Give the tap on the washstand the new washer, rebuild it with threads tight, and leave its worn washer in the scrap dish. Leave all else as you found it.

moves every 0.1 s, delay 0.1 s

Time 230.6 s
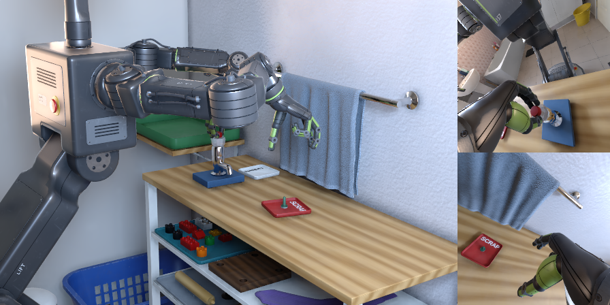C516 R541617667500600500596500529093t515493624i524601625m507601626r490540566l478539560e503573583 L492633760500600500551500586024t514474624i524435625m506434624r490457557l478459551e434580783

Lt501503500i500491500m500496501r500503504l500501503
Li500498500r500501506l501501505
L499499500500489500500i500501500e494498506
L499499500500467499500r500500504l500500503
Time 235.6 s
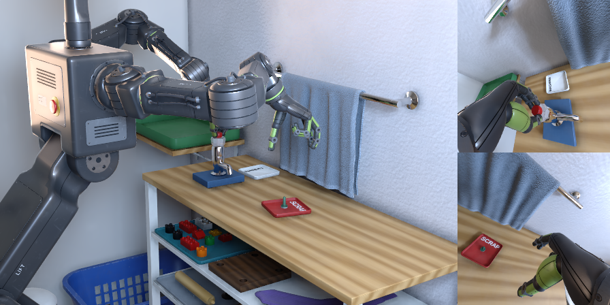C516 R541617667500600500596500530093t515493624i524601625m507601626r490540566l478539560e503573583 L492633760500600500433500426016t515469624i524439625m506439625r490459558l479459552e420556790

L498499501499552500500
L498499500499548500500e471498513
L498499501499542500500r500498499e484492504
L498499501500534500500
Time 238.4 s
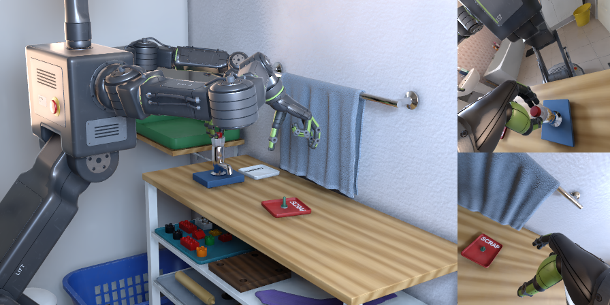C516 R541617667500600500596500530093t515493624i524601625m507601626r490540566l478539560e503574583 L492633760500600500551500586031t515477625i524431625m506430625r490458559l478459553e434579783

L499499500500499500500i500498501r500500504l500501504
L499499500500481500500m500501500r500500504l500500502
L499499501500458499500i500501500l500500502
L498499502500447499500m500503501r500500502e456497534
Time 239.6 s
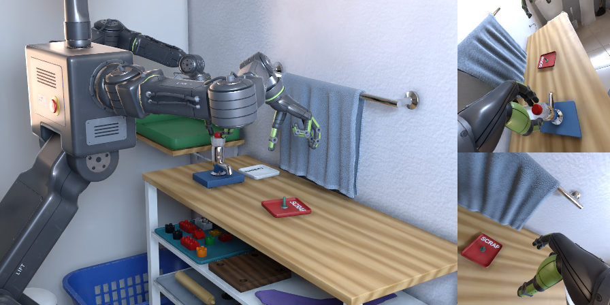C516 R541617667500600500596500529093t515493624i524601625m507601626r490540566l478539560e503573583 L492633760500600501410500544032t515477625i524430625m506430625r490460566l479461560e404563799

L498499499499471500500m500499500e504483494
L498499499500471501500e503500499
L499499500500471500500
L500498501500465499500
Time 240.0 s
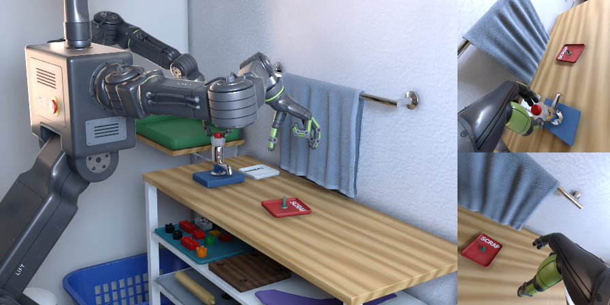C516 R541617667500600500596500530093t515493624i524601625m507601626r490540566l478539560e503573583 L492633760499600500400499503032t515477625i524430625m506430625r490460566l479461560e405560798

L500498500500459499500
L500498499500454499500
L500499499500449500500e537499481
L500499499500445500500
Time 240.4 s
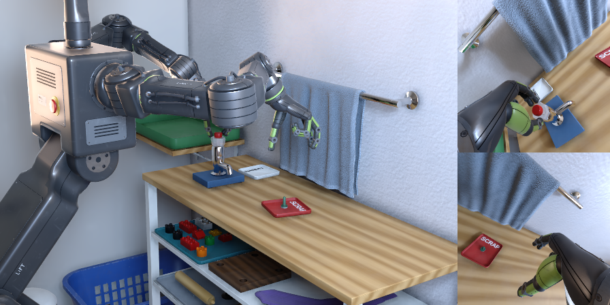C516 R541617667500600500596500529093t515493624i524601625m507601626r490540566l478539560e503574583 L492633760500600500420500440033t515477625i524430625m506430625r490460566l479461560e416561793

L500499500500443500500e544502471
L499499500500443500500
L498499500500443500500
L498500500500443500500e533514471
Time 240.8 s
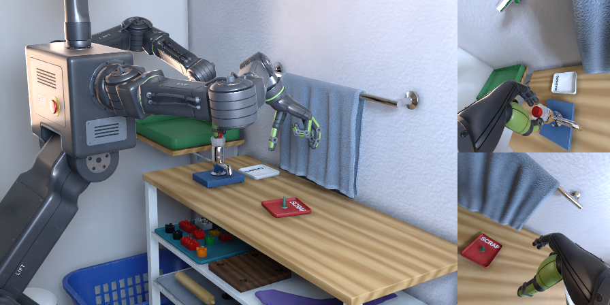C516 R541617667500600500596500529093t515493624i524601625m507601626r490540566l478539560e503574583 L492633760501600500492500400033t515477625i524430625m506430625r490460566l479461560e433564782

L498500500500443500500e529504469
L498499499500454500500e521497474
L499498499500477500500
L499498500500494500500
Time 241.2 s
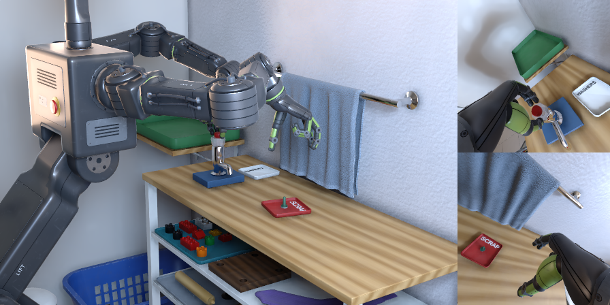C516 R541617667500600500596500530093t515493624i524601625m507601626r490540566l478539560e503574583 L493633759500600500552500415033t515477625i524430625m506430625r490460566l479461560e442565773

hold
hold
Lt500494500i500505500m500504500
hold
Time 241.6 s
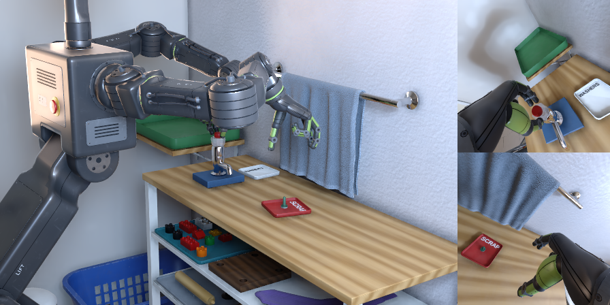C516 R541617667500600500596500530093t515493624i524601625m507601626r490540566l478539560e503574583 L492633760500600500553500415030t515476625i524431625m506430625r490460566l479461560e442565772

Lt500495500i500505500m500504500
Lt500495500i500505500m500504500
Lt500496500i500505500m500504500
Lt500498500i500505500m500504500
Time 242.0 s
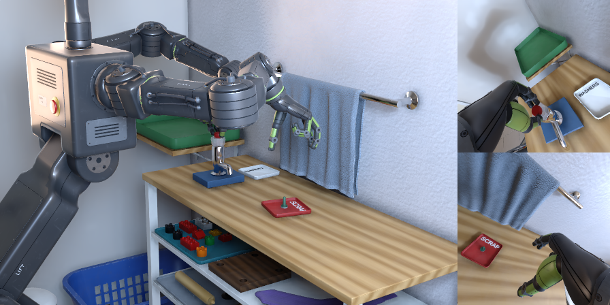C516 R541617667500600500596500529093t515493624i524601625m507601626r490540566l478539560e503574583 L492633759500600500552500415019t515470625i524437626m506436625r490460566l479461560e442565772

Li499501499m500499500
Lt501491498i499504499m500502499r500500499l500500499
Lt501482494i498507497m500506497r500500497l500500497
Ll501500497
L498499501500510500500i499508498m499507498r500500497
L498499501500532500500i499509498r500500497l501499498e489487510
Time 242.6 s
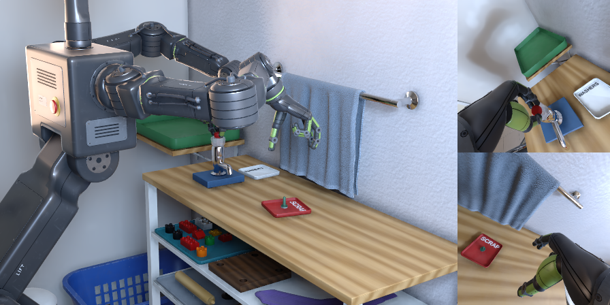C516 R541617667500600500596500529093t515493624i524601625m507601626r490540566l478539560e503574583 L493633759500600500551500414016t515468624i524438625m507436625r490460564l479461557e441564773

L498499501500549500500t502484495l501500498
L498499501500556500500t502482494i498509497m500507497r500500497l500500498
L499499501500556500500t502479493i498510497m500508497r500500497l500500498e470487526
L499499501500556500500t502478492i498510496l500500498
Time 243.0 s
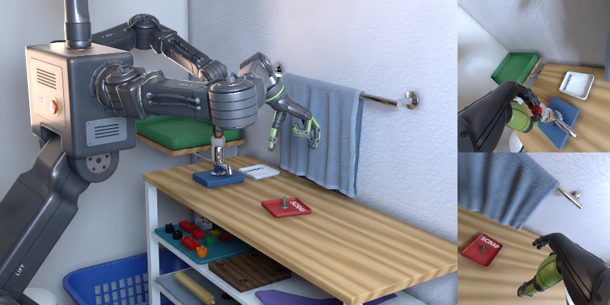C516 R541617667500600500596500530093t515493624i524601625m507601626r490540566l478539560e503574583 L492633759500600500481500402015t515469624i524439625m506438625r490460560l479460554e431558782

L499499501500556500500r500499497l500499498e461495528
L499500501500556500500l500499498
L499499501500554500500e460501524
L499499502500551500500t501479493r499499499l500499499
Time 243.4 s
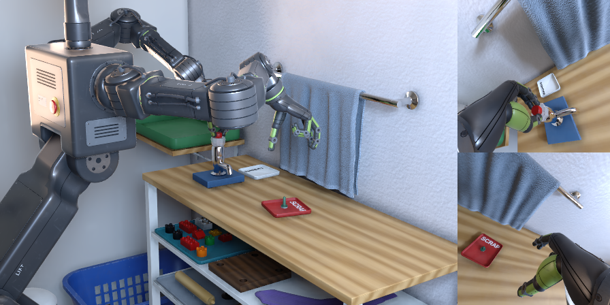C516 R541617667500600500596500530093t515493624i524601625m507601626r490540566l478539560e503574583 L492633759500600500415500448015t516468624i524438625m506438625r490459557l479459552e414557794

L499500501500547500500e475495510
L499500501499539500500
L499500502499532500500i498511497r500498499
L499500502500528500500
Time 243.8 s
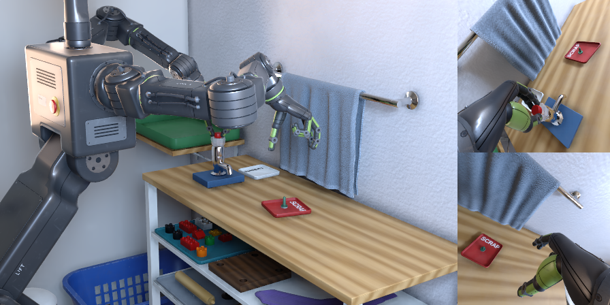C516 R541617667500600500596500529093t515493624i524601625m507601626r490540566l478539560e503574583 L492633759499600500401499510015t516468624i524438625m506438625r490458556l478458551e406555796

L500500501500528499500e493523509
L500500501500529500500e494542512
L499501501500531500500e499550509
L499501501500532500500e503547504
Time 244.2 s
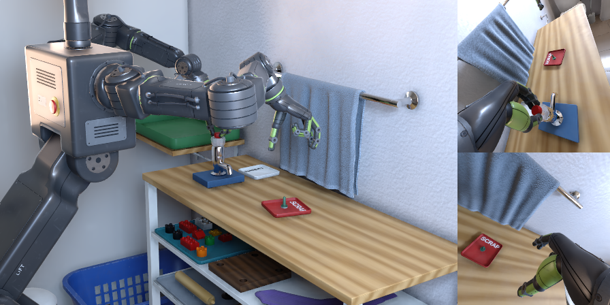C516 R541617667500600500596500530093t515493624i524601625m507601626r490540566l478539560e503574583 L492633759500600500414500551015t516469624i524439625m506438625r490457556l478458551e404569800

L499501501500525500500e507534500
L499501501500513500500
hold
hold
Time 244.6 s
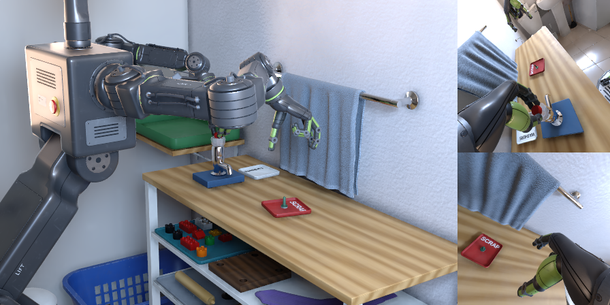C516 R541617667500600500596500530093t515493624i524601625m507601626r490540566l478539560e503574583 L492633759501600499432501573015t516468624i524439625m506438625r490457556l478458551e405578800

L499501501501522501500t500479492e514517494
L499502500501542501500
L499502500500533501500
L499501500
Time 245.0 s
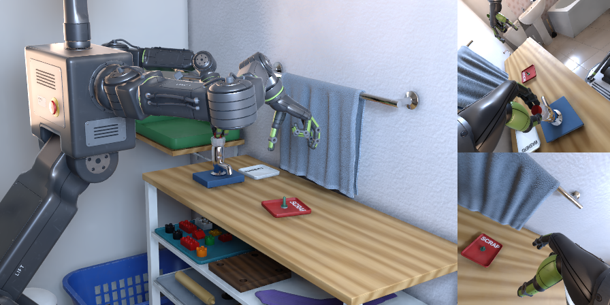C516 R541617667500600500596500529093t515493624i524601625m507601626r490540566l478539560e503574583 L492633760501600500463501593015t515469624i524439625m506438625r490457556l478458551e413584797

hold
hold
L499501500501524501500
L499501500501543501500
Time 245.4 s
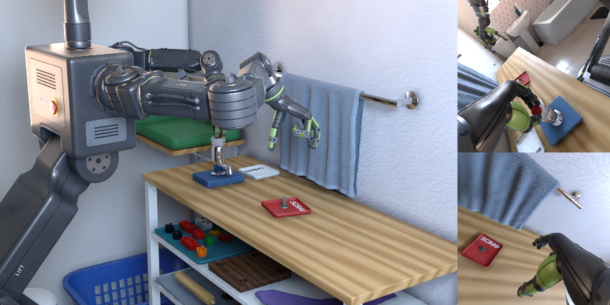C516 R540617667500600500596500530093t515493624i524601625m507601626r490540566l478539560e503574583 L492633760501600500471500596015t515468624i524439626m506437625r490457556l478458551e417584795

L499501499500532501500
L499501499500512500500
L498501499501503500500
hold
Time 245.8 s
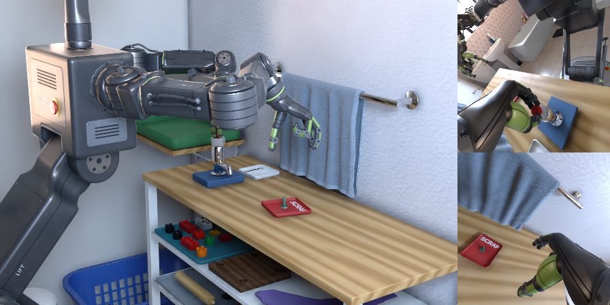C516 R541617667500600500596500530093t515493624i524601625m507601626r490540566l478539560e503574583 L492633760501600499509501600015t515469624i524439625m506438625r490457556l478458551e424585791

L499501500501504501500
L499501500501523501500e520496484
L498501500501540500500
L498500499501531501500
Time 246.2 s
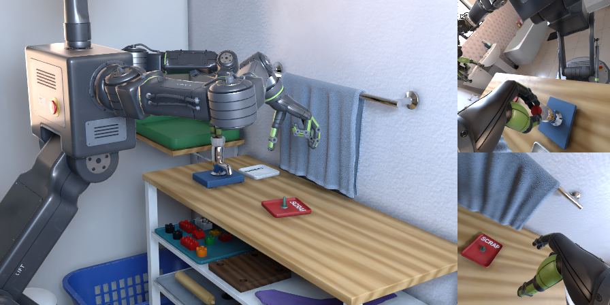C516 R541617667500600500596500529093t515493624i524601625m507601626r490540566l478539560e503574583 L492633760501600499531500595015t514469624i524439625m506438625r490457556l478458551e431584785

hold
hold
Lt498479493
Lt499484495i499508497m500505498
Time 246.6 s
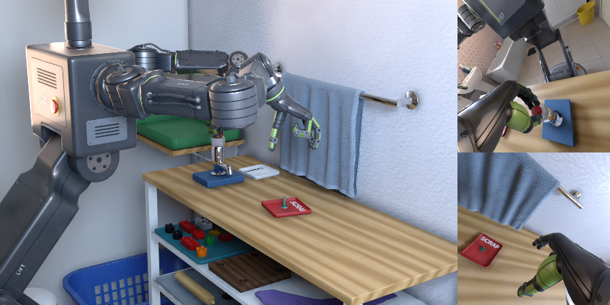C516 R541617667500600500596500529093t515493624i524601625m507601626r490540566l478539560e503574583 L492633760500600499548501588015t516469624i523439625m506439624r490457556l478458551e434584783

Lt500494498i500503499m500502499
Lt500501500i500499500m500499500
Lt500503500i500496500m500497500
Lt500504500i500494500m500494500
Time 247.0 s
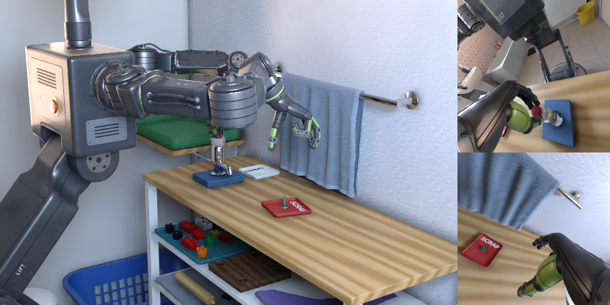C516 R541617667500600500596500529093t515493624i524601625m507601626r490540566l478539560e503574583 L492633759500600500548500588019t516472624i524438625m505438624r490457556l478458551e434584783

Lt499506500i500492500m500491501r500502503l500500503
Li500493500m501494501r500501503l500501503
Lt499502500i500496500r500502506l501502506
L499499500500497500500i500499500r500501503l500501503
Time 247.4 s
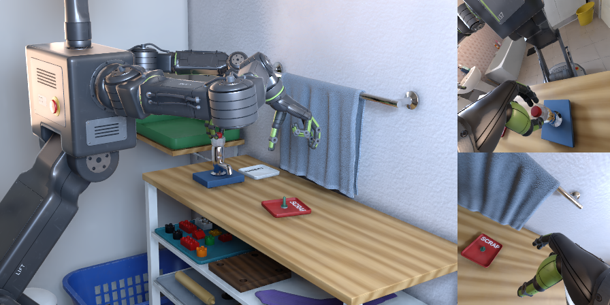C516 R541617667500600500596500529093t515493624i524601625m507601626r490540566l478539560e503574583 L492633759500600500548500587033t515477624i524429625m506430625r490458560l478460555e434584783

L499500501500478499500l500500503
L499500501500457499500r500500502l500500502e466502528
L498499502500446499500r500500503
L499498501500444499500r500500502
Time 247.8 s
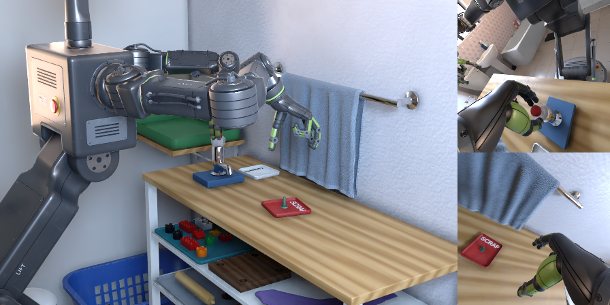C516 R541617667500600500596500530093t515493624i524601625m507601626r490540566l478539560e503573583 L492633760500600501498499600033t515477624i524429625m507429625r490459563l478460558e421585792

L499499500500444499500r500500502l501500501e454493525
L500498500500445498500e459482520
L499498500500452498500r500500502
L499498501499460499500r500501501l500501501e481480507
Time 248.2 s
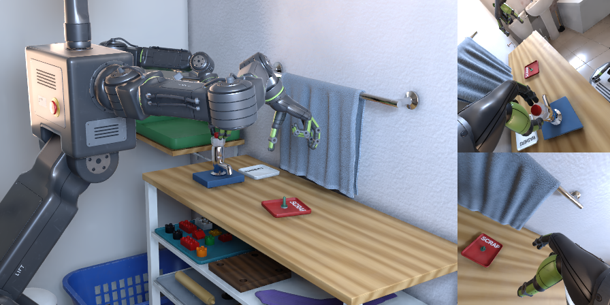C516 R541617667500600500596500530093t515493624i524601625m507601626r490540566l478539560e503574583 L492633760500600501428499569033t515477624i524429625m507429625r490459565l479460559e405579800

L499499500499463499500
L499498500500464499500e493488502
L498499498500466500500e498504501
L498499499500465500500e503518500
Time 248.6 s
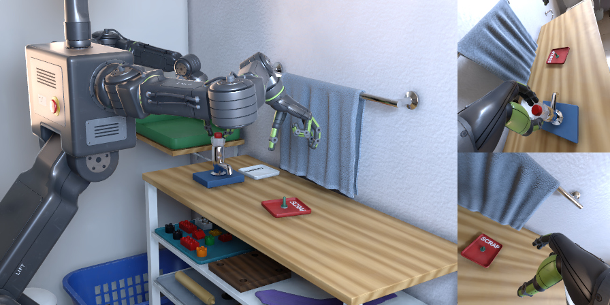C516 R541617667500600500596500530093t515493624i524601625m507601626r490540566l478539560e503574583 L492633759499600500403499523032t515477624i524429625m507430625r490460566l478461560e402575801

Re501503500 L499499500500459499500e509527497
L500499501500453499500
L501498501500464499500
L500498500500484499500
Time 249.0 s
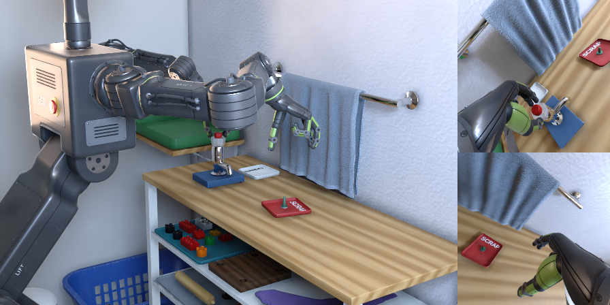C516 R541617667500600500596500530093t515493624i524601625m507601626r490540566l478539560e503574583 L492633760500600500406500465032t515477624i524429625m507430625r490460566l479461560e408583799

L499498500500496500500
L498499500
Lt500498500i500502500m500502500
Lt500495500i500505500m500505500
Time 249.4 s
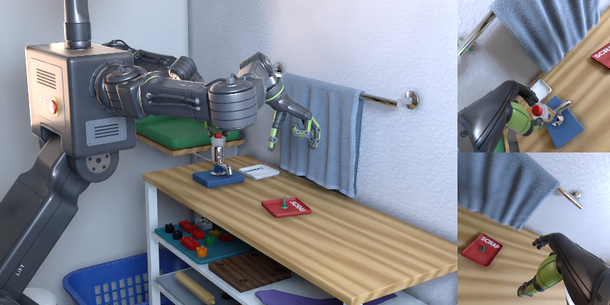C516 R541617667500600500596500530093t515493624i524601625m507601626r490540566l478539560e503574583 L492633760500600500408500462031t515477624i524430625m507430625r490460566l479461560e409583799

Lm500505500
Lt500495500i500505500m500505500
Lt500496500i500505500m500505500
Lt500496500i500505500m500505500
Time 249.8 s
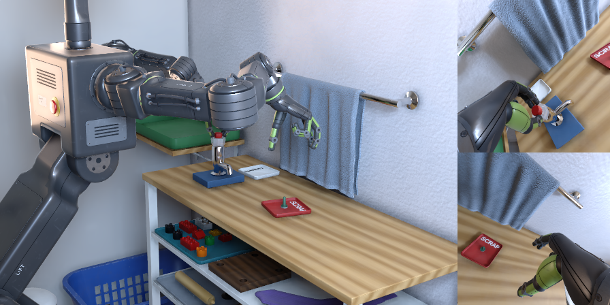C516 R541617667500600500596500530093t515493624i524601625m507601626r490540566l478539560e503574583 L492633759500600500408500462020t515471625i524436625m507436626r490460566l479461560e409583799

Lt500501500i500505500m500501500
Lt500494498i499502499m500503498l500500499
Lt501486496i499505498m499507497r500500498l501500498
Lt502478493i498509497m499510496r500500497l501500497
Lt502479493i499510497r500500497
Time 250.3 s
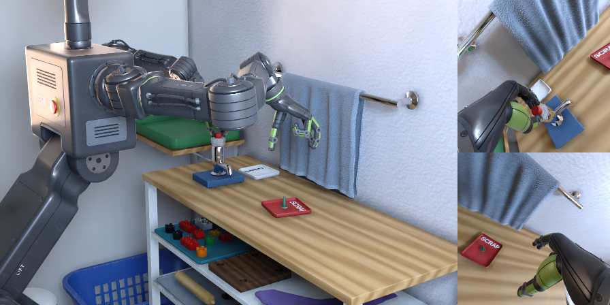C516 R541617667500600500596500530093t515493624i524601625m507601626r490540566l478539560e503574583 L492633759500600500408500462016t515469624i524438625m506438625r490460564l479461558e409583799

L499499500500515500500m500510496r500500497l501500497
L499500501500535500500i498511496r500500497
L499499501500543500500t500480493i498510497r500500497l501499498e481492507
L500499501500542500500t497482494i498509497m500508497r500500497l500500498
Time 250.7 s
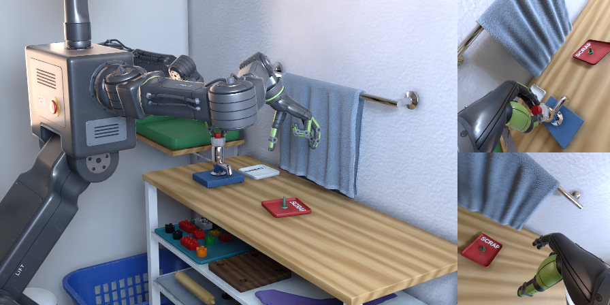C516 R541617667500600500596500530093t515493624i524601625m507601626r490540566l478539560e503574583 L492633760500600500400500501015t519469624i524438625m506439625r490460561l479461555e403581801

L500499500500536500500t496480493i498511496m500508496l500500498
L499499499500521499500t493480493m500506497r500499497l500500498
L499499498500508499500t490480493l500499498
Lt489480493
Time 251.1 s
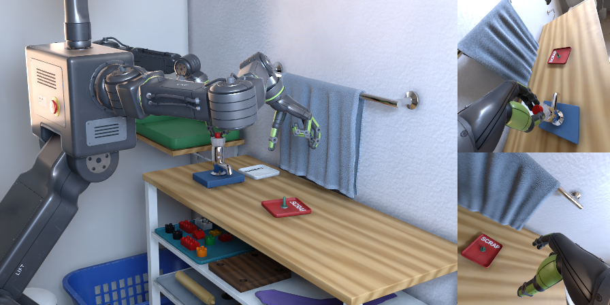C516 R541617667500600500596500530093t515493624i524601625m507601626r490540566l478539560e503574583 L492633760500600500406500534014t523468624i523437625m505442624r491460557l479460552e401581801

Lt488480493r499499499l500499499
Lt494487496i499508498m500503499
Lt497496499i500502499m500501499r500500501
Lt500501500i500499500m500499500r501501501l500501501
Lt500503500i500497500m500496500
Lt499505500i500495500m500493500
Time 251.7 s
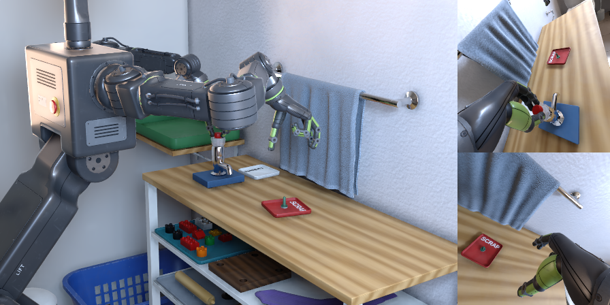C516 R541617667500600500596500529093t515493624i524601625m507601626r490540566l478539560e503574583 L493633760501600500406501535016t524470624i523436625m505441624r491460558l478460552e401581801

Lt495519500i500483500m501478500r499500503l500500503
Lt493527500i500477500m501472501r499501504
Lt494520500m501479501r499500506
Lt496509500r500499504l500500502
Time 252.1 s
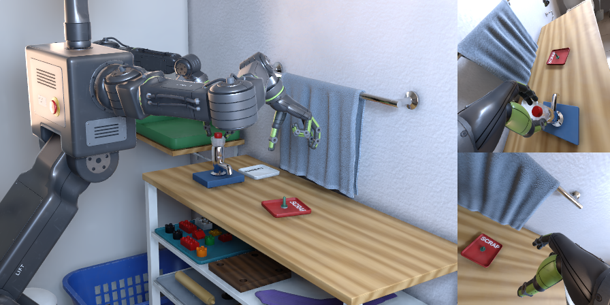C516 R541617667500600500596500529093t515493624i524601625m507601626r490540566l478539560e503574583 L493633759501600500406500535061t518492625i523416626m506416625r490461561l478460555e402581801

Lr500499503
Lr500500502l501500502
Lt499500500r500500502
Ll500500502
Ll500500502
L499497501
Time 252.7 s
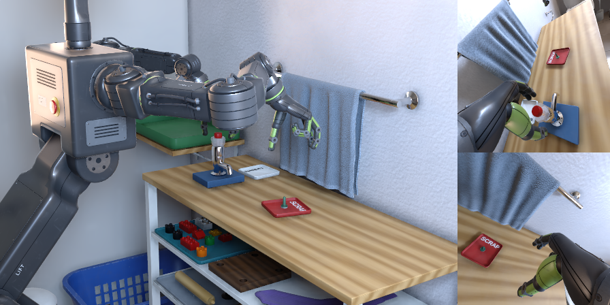C516 R541617667500600500596500530093t515493624i524601625m507601626r490540566l478539560e503574583 L493633759500600500406500535070t515496625i523411625m506411625r490460566l478460558e401581801

L499491500
L498485500
L498478501
L496473502
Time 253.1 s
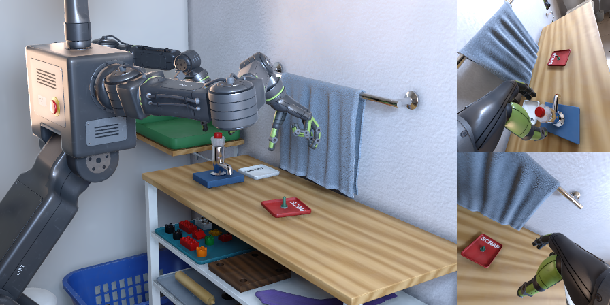C516 R541617667500600500596500530093t515493624i524601625m507601626r490540566l478539560e503574583 L492627760500600500406500535070t515496625i523411625m506411625r490460566l478460559e401579802

L489469506
L480469511e481483504
L473472517500499500500e473486505
L469478518
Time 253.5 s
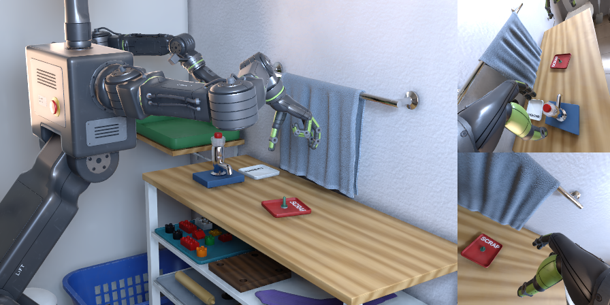C516 R541617667500600500596500530093t515493624i524601625m507601626r490540566l478539560e503574583 L485615764501600501406500534070t515496625i523411625m506411625r490460566l478460559e393573803

L471483517499499501500
L476486514499499501500
L483489510
L488492507
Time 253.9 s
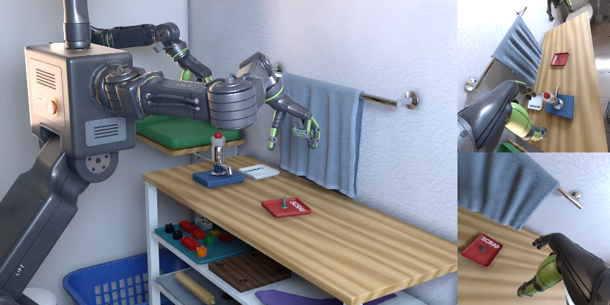C516 R541617667500600500596500530093t515493624i524601625m507601626r490540566l478539560e503574583 L475609770500600500406500533070t515496625i523411625m506411625r490460566l478460559e382572804

L493495503
hold
hold
hold
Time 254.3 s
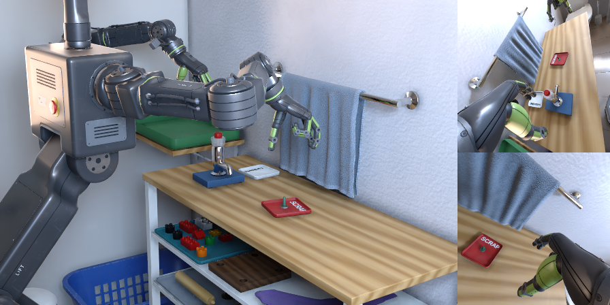C516 R541617667500600500596500529093t515493624i524601625m507601626r490540566l478539560e503574583 L473608771500600500406500533070t515496625i523411625m506411625r490460566l478460559e380572804

hold
hold
hold
hold
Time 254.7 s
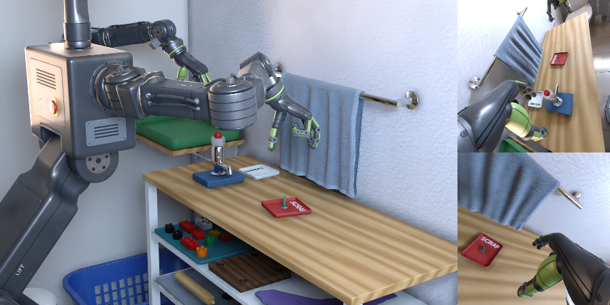C516 R541617667500600500596500530093t515493624i524601625m507601626r490540566l478539560e503574583 L473608771500600500406500533070t515496625i523411625m506411625r490460566l478460559e380572804

hold
hold
hold
hold
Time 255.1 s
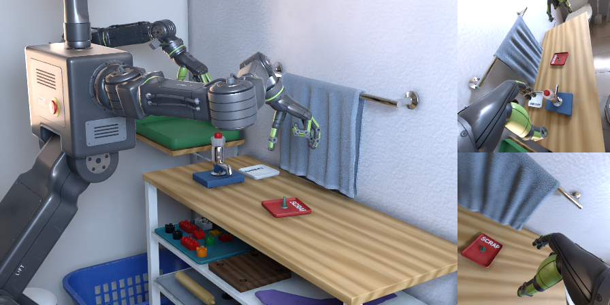C516 R541617667500600500596500530093t515493624i524601625m507601626r490540566l478539560e503574583 L473608771500600500406500533070t515496625i523411625m506411625r490460566l478460559e380572804

done
